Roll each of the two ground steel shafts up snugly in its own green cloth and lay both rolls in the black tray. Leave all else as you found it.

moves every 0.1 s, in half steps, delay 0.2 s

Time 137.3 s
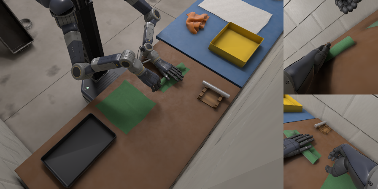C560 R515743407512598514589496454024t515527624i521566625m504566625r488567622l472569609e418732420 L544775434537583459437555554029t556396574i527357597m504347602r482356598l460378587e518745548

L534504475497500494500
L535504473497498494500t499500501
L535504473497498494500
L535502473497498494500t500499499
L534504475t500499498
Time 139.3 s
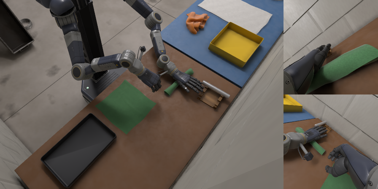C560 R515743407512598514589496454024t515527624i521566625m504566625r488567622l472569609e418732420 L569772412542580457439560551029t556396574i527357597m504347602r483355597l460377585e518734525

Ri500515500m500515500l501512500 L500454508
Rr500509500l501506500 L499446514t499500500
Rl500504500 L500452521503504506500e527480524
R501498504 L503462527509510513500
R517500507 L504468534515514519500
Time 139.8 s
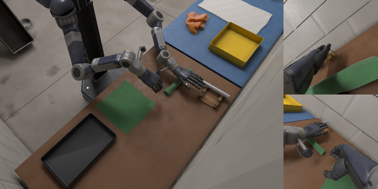C560 R515743407511598514589496454057t515511624i521583626m504583625r488582622l473584609e418732420 L569763414542580456439560552029t556396574i527357597m504347602r483355597l460377585e521733528

R536502510 L504470540519516524500
R557504516 L505470547520516525500
R573506518 L504470553520516525500
R580504520500502500500 L503468554520518525500
R577504519 L502468552520518525500
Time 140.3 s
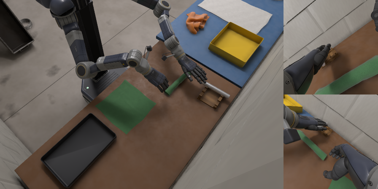C560 R528744410511598514589497454058t515510624i521583626m504583625r488584622l472586609e428728422 L570754427517593467438536569029t555396574i527357597m504347602r483355597l460377585e533719541

R560502516 L502468552518516526500
R542502511 L502468550518516526500
R521500505 L501472540516514521500
R504500502500500500500 L497480527511510515500e505478493
L496490514507506507500
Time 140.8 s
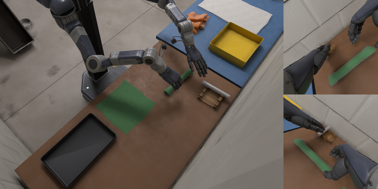C560 R543745413511598514588497453058t515510624i521583626m504583625r488584622l472586609e440722427 L570747441492598483444509583029t555396574i527357597m504347602r483355597l460377585e537710546

L497498506503502503500
hold
hold
Lt503502501i500501502
L499498501t519519512i498509510m500506506r500502503
Lt521547530i496520518m500521516r501510510l502503504
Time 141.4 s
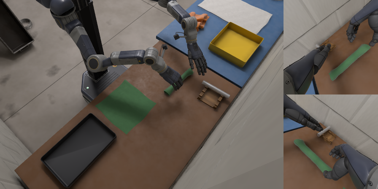C560 R543745413511598514588497453058t515510624i521583626m504583625r488584622l472586609e440721427 L570746443488598486446505584029t555396574i527357597m504347602r483355597l460377585e538708546

Lt499575544i496527521m500528518r503522517l505507508
Lt456588538i497525516m500535515r504526517l509513513
Lt446568520i498516509m500525508r503519511l509515513
Lt460538503i499510504m500515503r502515506l506510508
L497498500t483517497r501510504
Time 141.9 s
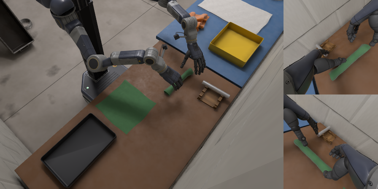C560 R543745413511598514588497453058t515510624i521583626m504583625r488584622l472586609e440722427 L570746443488598486446505584075t561472621i522385620m504378622r486377614l465384593e538708546

Lt490507498l502502501
R501506507 L493504495t493491500i500506500m500509500r500511501l502507504
R506518516499504499500 L485516486500502500500t496488501i500509500m500513500r500513500l501509505
R509532519499506499500e502510509 L480530481501504501500t499487500i500510499m500512500r500512500
R509544516 L480542478503504500500t500489500i500510500m499512500r500512500l500509504
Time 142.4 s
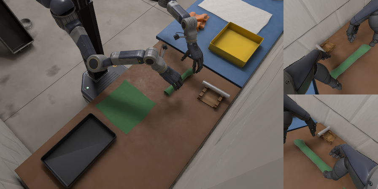C560 R543746414511598514588497453058t515510624i521583626m504583625r488584622l472586609e440722427 L569746442488598486446505584096t516508624i521399626m504396625r488395622l472397603e538708545

R505548512500504500500 L484546482t500497500i500499500m499503500r500507500l500508503
R501544507 L492544494500502500500t500494500i500504500m500503500r500508500l500509502
R498534504 L496536501m500503500r500503500l500501500
R497526503 L497528503m500505500r500503500l500502500
R499520501 L497522500i500504500m500505500
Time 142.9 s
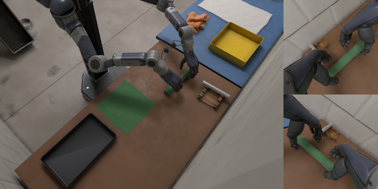C560 R545758417511598513586497450058t515510624i521583626m504583625r488584622l472586609e440727430 L566758437487598488449503586066t515492625i521412625m504411625r488414621l472413609e535714541

R497514500 L497514500t500496500i500503500m500501500
R497510500 L499510501t499500500m500502500
R497506500 L497506503t500501500
R499504501 L497504503
Lt500502500
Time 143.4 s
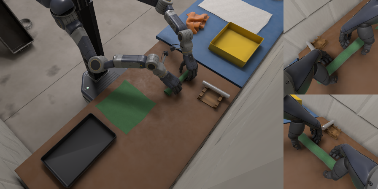C560 R545763417512598513586497450058t515510624i521583626m504583625r488584622l472586609e439729431 L566763437487598488449504586057t515488624i521417625m504416625r488416621l472414609e534716541

Lt500503500
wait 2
Rt500506500i500495500m500495500r500495500l500496500 Lt500496500i500505500m500505500r500505500l500505500
hold
Rt500506500i500495500m500495500r500495500l500496500 Li500505500m500505500r500505500l500504500
Rt500505500i500495500m500495500r500495500l500496500 Lt500496500i500505500m500505500r500505500l500504500
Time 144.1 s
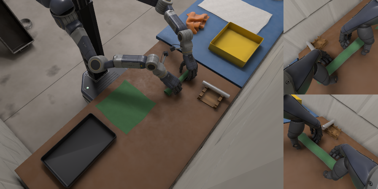C560 R545763417512598513586496450057t515510624i521582626m504582625r488583622l472585609e440729431 L566763437487598488449504586055t515488624i521418625m504418625r488417621l472415609e534716541

Ri500495500m500495500r500494500l500496500 Lt500496500i500505500m500505500r500505500l500505500
Rt500504500i500494500m500495500r500494500l500496500 Lt500496500i500505500m500505500r500505500
Rt500504500i500494500m500495500r500494499l500496500 Lt500495500i500505500m500505500r500505500l500505500
Rt500504500i500494500m500495500r500494500l500496500 Li500505500m500505500r500505500l500505500
Rt500504500i500494500m500495500r500495500l500496500 Lt500495500i500505500m500505500r500505500l500505500
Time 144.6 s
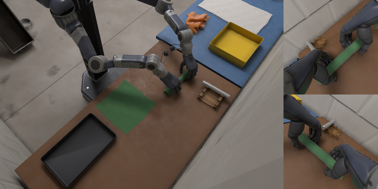C560 R546763417512598513586496450042t515517624i521574626m504574625r488573622l472578609e440729431 L565763437487598488449504586044t515485624i521426625m504425625r488425622l472423609e534716541

Rt500504500i500493500m500495500r500495500l500496500 Lt499495500i500505500m500505500r500505500l500505500
Rt500505500i500493499m500495500r500494500l500495500 Lt499494500i500506500m500505500r500505500l500505500
Rt499505500i500493499m500495500r500495500l500495500 Lt499494500i500506500m500504500r500505500l500505500
Rt499505500i500493499m500495500r500495500l500495500 Lt500493500i500507500m500504501r500505500l500505500
Rt500506500m500495500r500494500l500494500 Lt500493499i500507499m500504500r500505500l501506500
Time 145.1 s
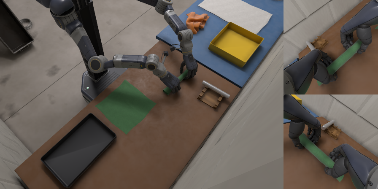C560 R546763417512598513586496450029t516522625i521565626m504566625r488563622l472570609e440729431 L565763437487598488449503586032t515481625i521434626m504434625r488434622l472432609e534716541

Rt500502499i499498499m500495500r500495500l500494500 Lt500492499i500508499m500505500r500505500l501506500
Rm500495500r500494500l501494500 Lt500497499i500504499m500505500r500505500l500506500
Rm500495500r500494500l501494500 Lm500505500r500505500l500505500
R496502501m500495500r500494500l500494500 Lm500505500r500505500l500505500
Ri500499500m500494500r500494499l500494500 Lm500505500r500505500l500506500
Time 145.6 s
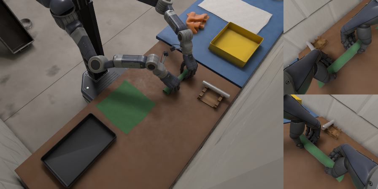C560 R546763417512598513586496450026t515522625i521564626m504560625r488556622l472562610e440729431 L566763437487598488449504586025t516479625i521436627m504440625r488442622l473440609e534716541

Rm500494499r500494499l500494500 Lm500505500r500505500l500506500
Rt499504500m500493499l500494500 Lm500506500r500506500l500506500
Rm500493499l500495500 Lr500506499
Rm500493499 Lm500506500
Rt500514498i500496499m501496498r501502499l501504499 Lm500507499
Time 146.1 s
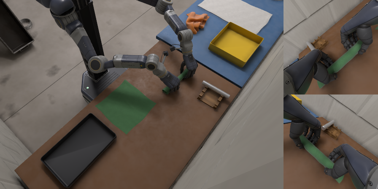C560 R546763417512598513587496450026t516518625i521563625m504556626r487550623l472551610e439729431 L566763437487598487449504586025t516481625i521438626m504444626r487448623l472450610e534716541

R496506501501500501500t501528494i500489497m501492496l500504499 Lm500505499r501504499
Rt503540487i500483494m501489494r500501499 Lt500480497i500508498m500505497r501500499l500496500
Rt503542485i499482493m501487493r500499499 Lt502467492i499514495m501508495
Rm501486494r500498500l500499500 Lt503458486i499519493m501512494
Ri499481493 Lt502459485i499520492r500502499l501500500
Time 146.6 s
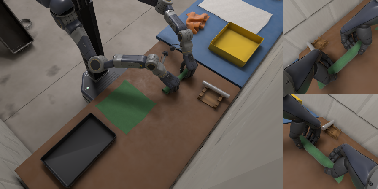C560 R545763417512598513587496450024t517520625i521561625m504556627r487553622l472553609e439729431 L566763437487598487449505586024t516482625i521440626m504445626r487450623l472451609e534716541

Rt501541485m501484494r500497499 Lm501514494
R497504503i500480493m501483493r500496499l500498500 L499504501t501460485r500504499l500502500
R499500501t500542484i500479492 L499500501i499521491r501506497
R499486501m501483492r501496499l500498500 L497486503m501515494e504486499
R499464501t500543484i499478492r502493497l500498500 L496462501i498522491r502506497
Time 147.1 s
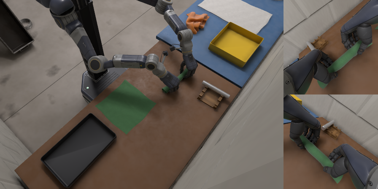C560 R545763417512598513587496450022t520521625i520561626m503556627r487552622l472552609e439729431 L566763437487598488449504586021t519478625i521439626m504444626r487448623l473449610e534716541

R499438501t499544483m505483492 L496436498t499459485m501515494l500501500
R494424503t499545483i497478491m505482492 L492420500t499459485r501505498
R483424499t498546483i497478491e501468483 L480422496i498523491m501516493
R467434490t498546483 L464434487t499458484
R460454482497492494500t498547482i496478491 L450452483499492496500t499457484i496523491m502516492
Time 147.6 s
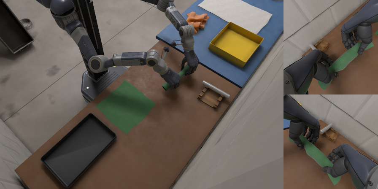C560 R545751417511598513587497450022t522520626i524560626m505555629r487550622l472549609e440723428 L565751437487598488449503586021t521479625i522440626m504445628r487448622l472451610e536709541

R463476477494480487500 L443472487495482488500t498456484i492523491m504516492e505480506
R457490474492474483500t498548482 L430486488491476484500t498455484e504486504
R441496470492472483500t497549482 L416490482492472483500i498524491r501506497e497488481
R428498465492470483500i490480492 L405492475492472483500t499455483i502524490e489490458
R423498462492470483500 L399494472492472483500t499454483i503524490e482494441
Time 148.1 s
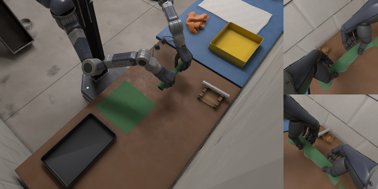C560 R536744411518598511591488460022t523518626i530557626m507553629r488547621l472549609e431727424 L553743434496599484440510579021t521479625i518441626m500446628r487449622l472451610e537705542

R425498462492472483500t498549482i493478491 L399496472492472483500e471498423
R428498462492472483500i498477490m499482490 L399496472491472481500e461498412
R428498462494472484500 L399498472491472481500i502525490m505517491e448500404
R428498462494474484500t498548481 L399498472492472483500e436506402
R428498465492474483500 L399498472492470483500e420506400
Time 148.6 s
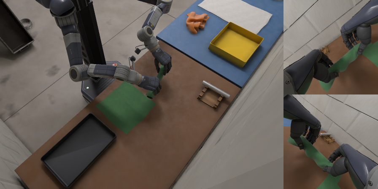C560 R515744399532594510595469490020t522521626i522557626m503554629r488548621l472549609e409739423 L525743426519596478423529558021t522479626i518441627m500446628r487449622l472451610e529704521

R428498468492472483500i495479491 L398498471491470481500e405504400
R438496473494474487500t497545485i494481493m503485492 L411498473491474484500e405502416
R451496479493480490500t497540488i497484494m503486493r500499500 L432500481495480488500e418504439
R472496490496488493500t496534490i502486495m504487493r500499500 L459498491496488493500e447502465
R489496499t495528493i501489496m504489494 L483496499
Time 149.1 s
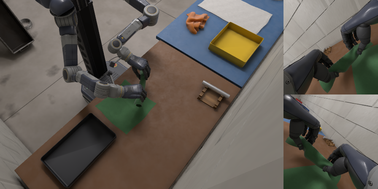C560 R496744389543589514588455515019t521521627i519556626m500554629r488547621l472549609e401741423 L500744418538590478417544535021t522479626i518441627m502446629r487449622l472451610e506705498

R498496504t495523495i501491497m503490495r499500500 L497496503499498499500
Ri500491497
Rr500499500
hold
B503499496
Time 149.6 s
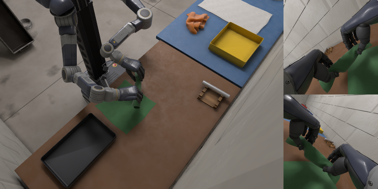C560 R494744388545588514586453519021t521520627i521557627m502555629r487547622l472549609e400741423 L496744417541589479417546532021t523479626i518441627m502446629r487449622l472451610e503705496

B509498485
B518496472
B526494460
R500498497 B533492450
B538490441
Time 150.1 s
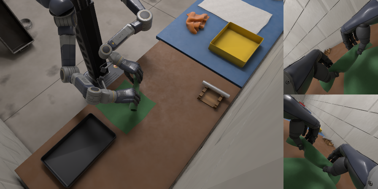C560 R488744380545588511587453514021t521520627i521557627m502555629r487548622l472549609e396741419 L492744408540588476419546537021t523479626i518441627m502446629r487449622l472451610e504705484

B542488433
B545487429
B546487427
B545487427
L501496504 B544488430
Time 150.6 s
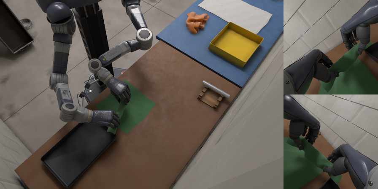C560 R460744345547588500588453492021t520520627i521557627m502555629r487549623l472549609e379741406 L470744372533589467431546555021t523479626i518441627m502446629r487449622l472451610e500705441

B541489436
B536490444
B529492453
R501494507 B522495464
B515497476
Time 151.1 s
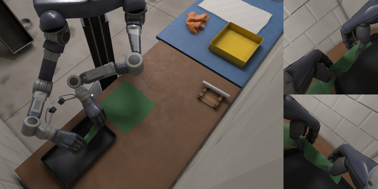C560 R424744320545588489583453470021t520520627i521557627m502555629r487549622l472549609e361741400 L440744343524589460447546571021t523479626i518441627m502446629r487449622l472451610e487705405

B507498489
hold
Li501525490
hold
hold
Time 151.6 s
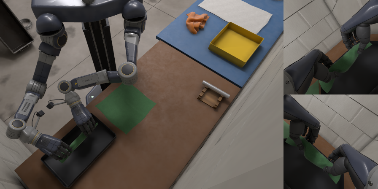C560 R414744316545588486581453465021t520520627i522557627m502555629r487548622l472549609e358741399 L432744338522589459451546574021t523480626i519442627m502446629r487449622l472451610e484705399

Lt497453482i500525489
hold
hold
hold
R501496504
